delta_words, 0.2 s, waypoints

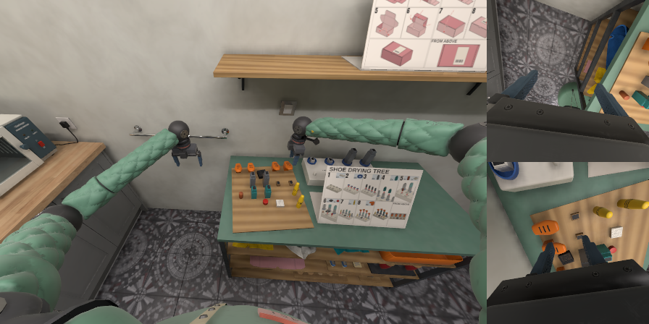R 272 632 667, 0 100 -1, 3 -1 -100, 53. L -285 631 630, 0 100 0, 100 0 0, 110. Base. Camera 1637, 0 70 71, 100 0 0

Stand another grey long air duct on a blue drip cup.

R left 51 down 8 near 16 ccw 1 L right 0
